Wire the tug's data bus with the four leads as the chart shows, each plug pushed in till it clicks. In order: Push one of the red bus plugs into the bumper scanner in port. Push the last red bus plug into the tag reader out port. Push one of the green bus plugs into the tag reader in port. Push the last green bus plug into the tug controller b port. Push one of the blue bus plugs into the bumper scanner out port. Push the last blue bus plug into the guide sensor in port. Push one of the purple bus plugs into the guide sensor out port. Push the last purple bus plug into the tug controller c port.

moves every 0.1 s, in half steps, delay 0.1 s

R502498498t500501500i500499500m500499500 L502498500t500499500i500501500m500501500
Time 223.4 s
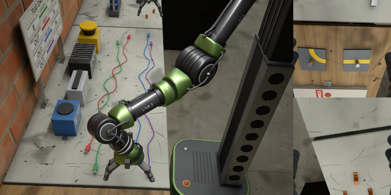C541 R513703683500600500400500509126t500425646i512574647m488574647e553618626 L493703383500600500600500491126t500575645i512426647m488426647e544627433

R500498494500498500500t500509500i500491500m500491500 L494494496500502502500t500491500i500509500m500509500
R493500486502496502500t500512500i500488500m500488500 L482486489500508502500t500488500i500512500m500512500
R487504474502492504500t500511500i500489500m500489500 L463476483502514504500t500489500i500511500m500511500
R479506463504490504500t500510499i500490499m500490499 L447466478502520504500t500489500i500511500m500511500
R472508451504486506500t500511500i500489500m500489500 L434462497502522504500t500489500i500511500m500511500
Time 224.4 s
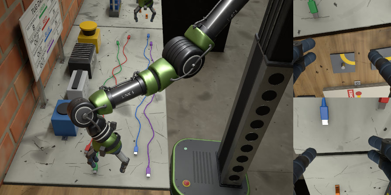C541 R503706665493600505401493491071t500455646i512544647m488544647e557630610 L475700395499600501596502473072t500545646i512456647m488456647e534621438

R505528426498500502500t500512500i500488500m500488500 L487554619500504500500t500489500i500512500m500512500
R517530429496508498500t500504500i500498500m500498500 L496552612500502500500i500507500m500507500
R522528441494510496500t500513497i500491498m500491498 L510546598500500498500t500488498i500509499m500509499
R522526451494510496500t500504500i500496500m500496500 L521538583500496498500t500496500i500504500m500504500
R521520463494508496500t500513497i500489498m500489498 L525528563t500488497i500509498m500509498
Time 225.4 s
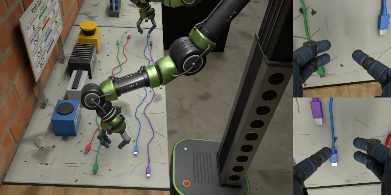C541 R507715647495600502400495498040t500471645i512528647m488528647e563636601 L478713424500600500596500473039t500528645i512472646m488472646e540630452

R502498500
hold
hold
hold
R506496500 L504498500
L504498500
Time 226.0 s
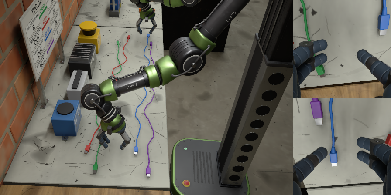C541 R507715647495600502400495498043t500469646i512530647m488530647e563636601 L477713424500600500596500473044t500531646i512470646m488470646e540630452

hold
hold
hold
B504500500
B513499500
B525497500
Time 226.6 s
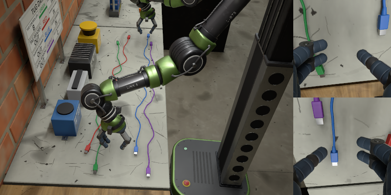C541 R507714647495600502400495498043t500469646i512530647m488530647e562637601 L477713424500600500596500473044t500531646i512470646m488470646e538630452

B535496500
B542496500
B543496500
B538497500
B528497500
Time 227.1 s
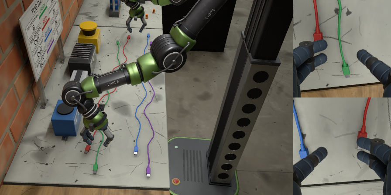C541 R486715651495600502400496498043t500469646i512530647m488530647e541636605 L456714428500600500596500473044t500531646i512470646m488470646e517630456

B516498500
hold
hold
R506496498500500500500
hold
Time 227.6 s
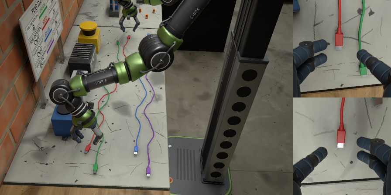C541 R482714652495600502400495498044t500469646i512530647m488530647e539637606 L453713429500600500596500473044t500531646i512470646m488470646e515631457

hold
hold
hold
hold
hold
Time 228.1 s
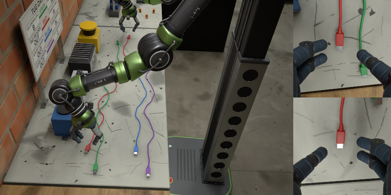C541 R481715652496600502400496498044t500469646i512530647m488530647e538637606 L451714429500600500596500473044t500531646i512470646m488470646e514631457

hold
hold
hold
L500500500
R500506500e496506502 L502506500e496506500
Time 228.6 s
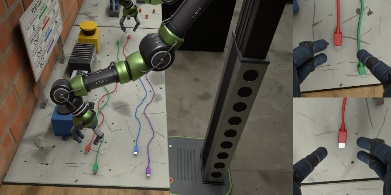C541 R482714652495600502400495498044t500469646i512530647m488530647e538636606 L452713429500600500596500473044t500531646i512470646m488470646e514630457

R504518500e498518502 L504518500e496518500
R504526500e498526502 L504526500e496526500
R504522500e498522502 L504522500e496522500
L502510500
hold
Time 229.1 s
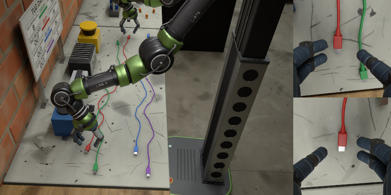C541 R482718652495600501400495498044t500469646i512530647m488530647e538640606 L452717429500600500596500473044t500531646i512470646m488470646e514634457

hold
hold
R500510496500504498500t500505500i500495500m500495500 L500512504t500495500i500503501m500503501
R498520492498510496500t500504499i500497499m500497499 L496526508500502500500i500504501m500504501
R496530488498512494500t500512497i500491498m500491498 L494536512t500495500i500504500m500504500
R496532488498512494500t500505500i500495500m500495500 L492536512t500495500i500506500m500506500
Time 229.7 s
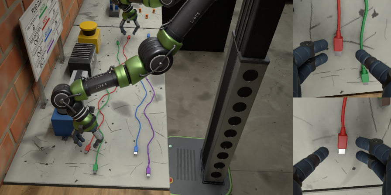C541 R481721651497600501400497501037t500473645i512527646m488527646e535639607 L451721430500600500596500473037t500527646i512473647m488473647e511633457

R498528490t500504501 L496532508t500496500i500506500m500506500
R500520494498506496500t500499501i500500501m500500501 L498522504500502500500t500494498i500505499m500505499
R502512496t500509497i500493498m500493498 L502512502t500498500i500503500m500503500
R504504498t500504499i500497499m500497499
Rt500511497i500492498m500492498
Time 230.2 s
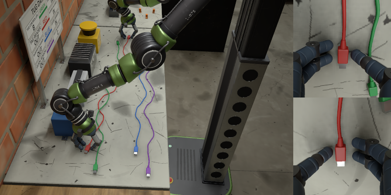C541 R480726650500600500400500507022t500481644i512520646m488520646e531636609 L450726431500600500596500472025t500521645i512479646m488479646e507629456

Rt500510497i500491498m500491498 Lt500497500i500503500m500503500
Rt500517493i500486496m500486496 Lt500496500i500505500m500505500
Rt500517491i500485494m500484494 Lt500495500
Rt500516492i500487495 Lt500496500i500505500m500505500
Rt500516493i500486495m500484494 Lt500496500i500505500m500505500
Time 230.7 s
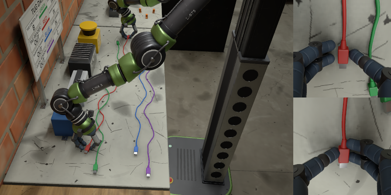C541 R480726650500600500400500507008t500489642i512514644m488515645e531636609 L450726431500600500596500472018t500518645i512483647m488483647e507629456

Lt500495500i500505500m500505500
Li500505500m500505500
Rt500516492i500485494m500483493 Lt500499500i500501500m500501500
Lt500491496i500507497m500507497
Lt500481491i500514494m500514494
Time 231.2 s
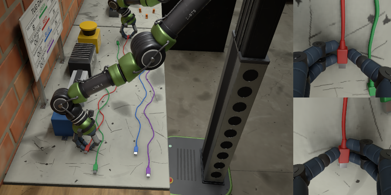C541 R481726650500600500400500507008t500489642i512514645m488515645e531636609 L450726431500600500596500472013t500516646i512486647m488487647e506629456

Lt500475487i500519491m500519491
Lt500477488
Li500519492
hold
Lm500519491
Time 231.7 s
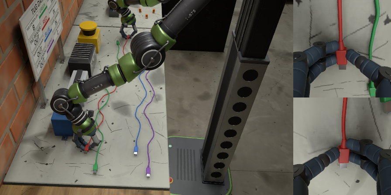C541 R480726650500600500400500507008t500489642i512513645m488515645e531636609 L450726431500600500596500472008t500513644i512488646m488488646e506629456

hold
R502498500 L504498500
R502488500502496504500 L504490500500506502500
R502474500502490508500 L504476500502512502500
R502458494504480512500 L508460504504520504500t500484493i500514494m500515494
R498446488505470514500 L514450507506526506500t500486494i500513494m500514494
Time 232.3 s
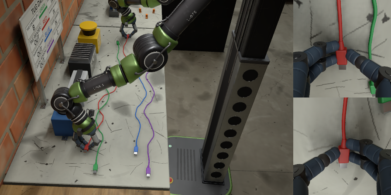C541 R480723650497600501400497501008t500489642i512513645m488515645e535639607 L450723431499600501594501466008t500513644i512489646m488487646e511633457

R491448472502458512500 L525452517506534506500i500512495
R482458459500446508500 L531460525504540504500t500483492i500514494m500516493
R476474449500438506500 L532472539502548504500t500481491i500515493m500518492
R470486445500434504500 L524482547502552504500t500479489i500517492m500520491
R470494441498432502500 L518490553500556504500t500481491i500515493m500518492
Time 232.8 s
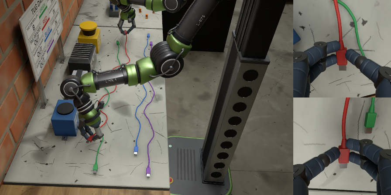C541 R476715641490599499408490463008t500489642i512513645m488515645e543645598 L455715438497600506579506439007t500513644i512489646m488487646e526643464

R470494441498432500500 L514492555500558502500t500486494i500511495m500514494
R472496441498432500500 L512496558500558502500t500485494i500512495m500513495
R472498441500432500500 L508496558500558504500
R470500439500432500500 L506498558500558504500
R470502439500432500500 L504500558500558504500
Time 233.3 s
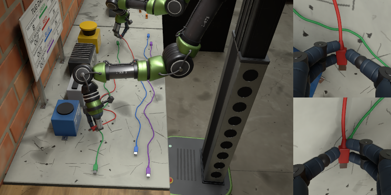C541 R469714628493600493439490422008t500489642i512513645m488515645e544646592 L457714450497600507545507411008t500513644i512489646m488487647e536647470

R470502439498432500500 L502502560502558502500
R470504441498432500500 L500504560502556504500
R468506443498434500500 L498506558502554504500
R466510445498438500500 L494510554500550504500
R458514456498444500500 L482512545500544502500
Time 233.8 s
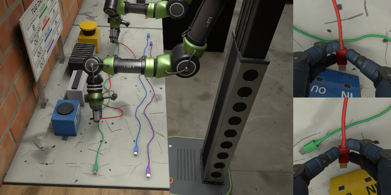C541 R462716615498599490484489402008t500489642i512513645m488515645e545647588 L457715463498600508504508400008t500513644i512489646m488487647e543649473

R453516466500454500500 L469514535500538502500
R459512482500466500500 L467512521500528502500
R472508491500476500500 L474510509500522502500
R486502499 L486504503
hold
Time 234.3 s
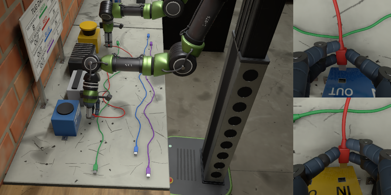C541 R454719611501599489509489401008t500489642i512513645m488515645e540645587 L451718468500600508484508402008t500513644i512489646m488487647e540648474

hold
R502498500500500502500
hold
hold
hold
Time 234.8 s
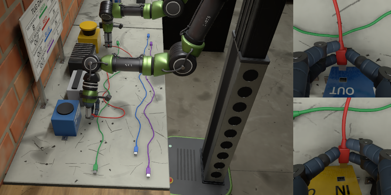C541 R454719611501599489510489401008t500489642i512513645m488515645e539645587 L451718468499600508483508402008t500513644i512489646m488487647e540648474

R502498500
R498498502 L498498500502500498500
R490496502498500498500 L488498500504502496500
R480496505 L480498499504502492500
R474494505498498496500 L474498499506502490500
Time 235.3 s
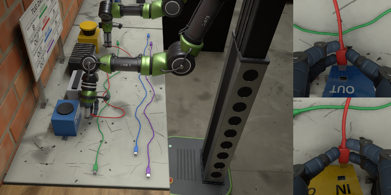C541 R452718611501599489510488401008t500489642i512513645m488515645e537644588 L449718468502599510482510402008t500513644i512489646m488487647e536647474

R476496503 L476498501
R480496503 L480498501
R488498500 L486498501
R490496500 L488496500500500500500
R492498498 L490496500
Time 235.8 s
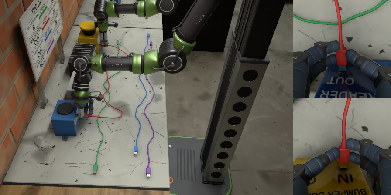C541 R447718612503599488511488401008t500489642i512513645m488515645e532641589 L444718468505599512482513402008t500513644i512489646m488487647e530645474

R490498498 L492498500
R490498500 L490498500
Lt500483492i500514494m500516493
Lt500481490i500516493m500518492
Lt500478489i500518492m500519491
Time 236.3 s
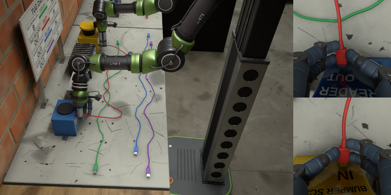C541 R446718612503599488511488401008t500489642i512513645m488515645e529640589 L443718468506599512482513402008t500513644i512488646m488487647e528644474

Lt500479489
hold
R494496500 L492496500500500504500
R488496500500502504500 L486494501500500506500
R482496501500502506500 L482494501500500510500
R478496501500500508500 L476494501500500512500
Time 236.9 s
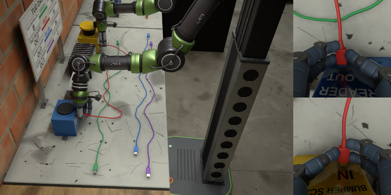C541 R445718612502599488510488401008t500489642i512513645m488515645e529639589 L443718468504599512482512402007t500512644i512488646m488487647e528644474

R476494501500500508500 L476494501
R472492501500500508500 L470492501500500510500
R466492501 L464492501
R462492502 L460492502
R464492501 L458490502
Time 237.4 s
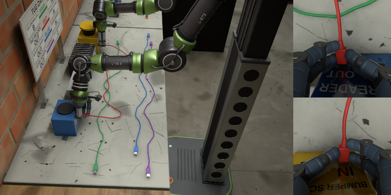C541 R444718612500599488511488401008t500489642i512514645m488515645e527638589 L441718468501599512481512402007t500512644i512488646m488487647e527643474

R468490499
R468490499
hold
hold
R482494501500500500500 L480496501500500498500
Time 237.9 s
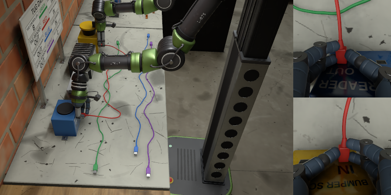C541 R444718612500599488511488401008t500489642i512514645m488515645e526638589 L441718468501599512481512402007t500512644i512488646m488487647e526643474

R494498500500500496500t500513494i500488495m500487495 L492500500500500492500t500484492i500514494m500515493
R498500500t500505499i500496499m500496499 L496502500500500492500t500494498i500505498m500505498
R500500500t500499500i500501500m500501500 L500502500t500501500i500499500m500499500
R500498500500502500500t500498500i500502500m500502500 Lt500502500i500498500m500498500
R500494500t500497500i500503500m500503500 L500498500t500503500i500497500m500497500
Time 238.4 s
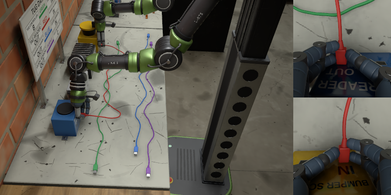C541 R444718612502599488511488401011t500488642i512515645m488517646e527638589 L441718468505599511483512402011t500514644i512487646m488485647e526643474

R504484498t500496500i500504500m500504500 L502486500t500504500i500496500m500496500
R510474498500502500500t500496500 L510474500502500500500t500511501i500489501m500492500
R520464499502510500500t500498500i500503500m500502500 L526458497500492500500t500512501i500490500
R530462499502518498500t500494501i500504500m500503500 L546450494500480500500t500511501i500495500m500497499
R536466501502530498500t500488503i500510501m500509501 L565458481498466500500t500511501i500491500m500491500
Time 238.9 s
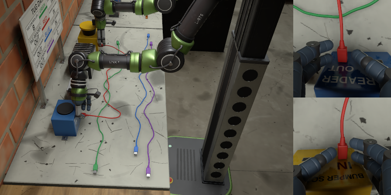C541 R446713612502599489506489401020t500483643i512520645m488521646e531641589 L444712468504599512487512402031t500526645i512477646m488477647e531645474

R538470500502536500500t500487503 L571472465498456500500t500506500
R542480502502544498500 L562488442498446500500t500503500m500493500
R544486504504548498500i500504500 L545498424498440500500i500497500
R542494510504552498500t500498500i500502500m500502500 L531506415498434500500
R541498516504552498500 L522508411496432500500
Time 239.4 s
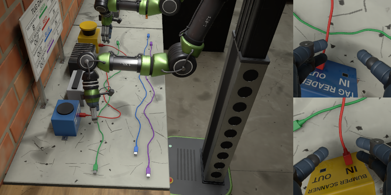C541 R455709613499600491473491404042t500470645i512529646m488529647e536643588 L456709455499599511526511404044t500531645i512470647m488470647e538648471

R535502525504554498500t500499500 L516508409496432500500
R531506531504556498500t500499500 L514506409496432500500
R525508537504556498500 L512506409496432500500
R520510539504556498500 L512506409496432500500
R516510541504556498500 L510508408496432500500
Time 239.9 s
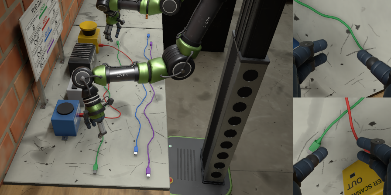C541 R461710619497600494436494423043t500469645i512530646m488530647e535643591 L459711435493600507571509430044t500531645i512470647m488470647e534646465

R514510541504554498500 L508508408498432500500
R514510541504554498500 L508506408498432500500
R512508544504552498500 L510506410498434498500
R516510541502548498500 L511508414498438496500
R514512539502542500500 L511512420498446492500
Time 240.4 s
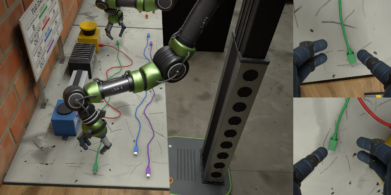C541 R463713629497600498411497454043t500469645i512530646m488530647e530639596 L460713415492600501596508473044t500531645i512470647m488470647e525641454

R513520531502536500500 L508516440500458488500
R509524522502530500500 L506520462500468488500
R506518512502520498500 L503514482500482490500
R504510504
hold
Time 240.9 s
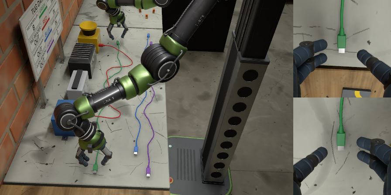C541 R465717633498600500404498473043t500469645i512530646m488530647e528637600 L461717406500600500600500495044t500531645i512470647m488470647e516633446

hold
hold
hold
hold
R500500502 L502500502
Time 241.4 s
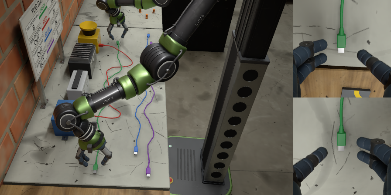C541 R465717633498600500404498473043t500469645i512530646m488530647e527637600 L461717407500600500600500495044t500531645i512470647m488470647e516633446

hold
L502498502
hold
hold
R504512496500502500500t500505500i500496500m500495500 L502514506t500495500i500505500m500505500
R504528492500504498500 L500528510
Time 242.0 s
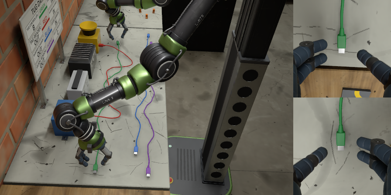C541 R465718633498600500404498473042t500470645i512529646m488530647e527637600 L461717407500600500600500495043t500531645i512471647m488470647e516633446

R504538488t500505500i500496500m500495500 L498540512i500505500m500505500
R502540490500504498500t500505500i500496500m500495500 L498542512t500496500i500505500m500505500
R502532492500502498500t500504500i500496500m500495500 L500536508500498500500t500496500i500505500m500505500
R504524496500502498500i500496500 L502526506t500499500i500501500m500501500
R504512498t500503499i500498500m500497499 Lt500493499i500505499m500505499
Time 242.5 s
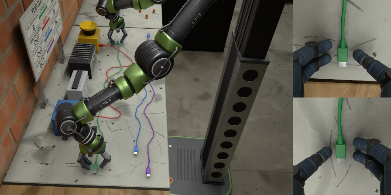C541 R465726631500600500403500476028t500477645i512523646m488522647e522634601 L460726409500600500600500496029t500524645i512478647m488478647e511629444

Rt500511496i500492498m500492497 Lt500498500i500501500m500501500
Rt500502500i500499500m500498500 L504502502t500492498i500506499m500506499
Rt500507498i500495499m500495499 Lt500484494i500514496m500513496
Rt500512496i500490497m500489497 Lt500477489i500520493m500519493
Rt500521490i500483494m500483494 Lt500480491i500517494m500517494
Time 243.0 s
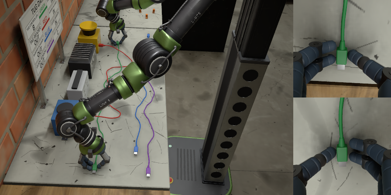C541 R465726631500600500403500476013t500486643i512517645m488515645e522633601 L460727409500600500600500496009t500513642i512486644m488486644e510628444

Rm500484494 Lt500484493i500514495m500515495
Rt500515494i500487496 Lt500485494
Rt500509497i500492498m500489496 Li500514495m500516494
Lt500484493i500515494
Lm500517493
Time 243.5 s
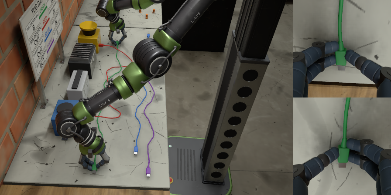C541 R465726631500600500403500476009t500488642i512514645m488514645e522633601 L460726409500600500600500496008t500512642i512487645m488486645e510628444

Rt500511496i500491497m500488496
hold
L504498502500502500500
R502488500500494502500 L504488502500506500500
R504474498500488504500 L504474502500512500500
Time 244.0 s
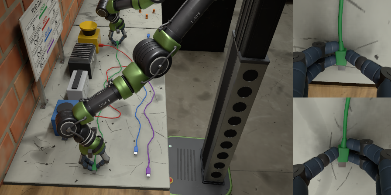C541 R465726631500600500403500476009t500488643i512514645m488514645e522633601 L460726409500600500600500495008t500512642i512487645m488486645e510628444

R510454494500478506500 L502456506502522502500t500489496i500511496m500512495
R517438485500470508500 L503444514502532502500t500490497i500509497m500511496
R530430461500458510500t500513495i500489496m500487495 L501446530502542502500
R538432436500450512500t500515493i500487495m500485494 L500458546502550502500t500487495i500511496m500513496
R536446410500446510500t500517492i500485494m500483493 L498474560502556502500t500485493i500513494m500515494
